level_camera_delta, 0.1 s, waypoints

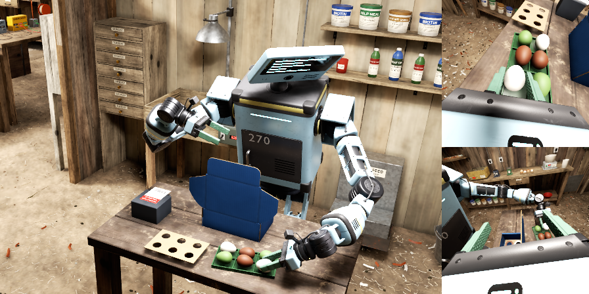R 25 641 1548, 90 32 -30, -30 -7 -95, 110. L 187 990 1295, -82 55 19, 22 0 97, 41. Base. Camera 1032, 2 40 91, 100 -4 0

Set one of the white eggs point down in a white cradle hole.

R500501500500500500500 L500488500500502499497 B500500500
